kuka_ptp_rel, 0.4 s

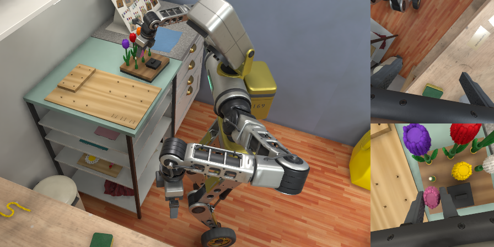R joints 69 91 -61 123 -103 88 65, 374 -423 141, 28 -19 -94, -55 -83 0, 28. L joints 28 115 -15 115 116 -94 16, 291 431 234, 0 0 -100, 0 100 0, 110. Torso joints 415. Base. Camera 342 888 1056, -11 -67 -74, -99 11 5

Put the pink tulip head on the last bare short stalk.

R: PTP_REL {A1 -0.82, A2 -3.10, A3 -0.12, A4 -6.37, A5 -1.61, A6 -0.97, A7 -3.52}
R: GRIP(27.1)
L: PTP_REL {A1 0.16, A2 0.04, A3 -0.15, A4 0.03, A5 0.02, A6 0.02, A7 -0.05}
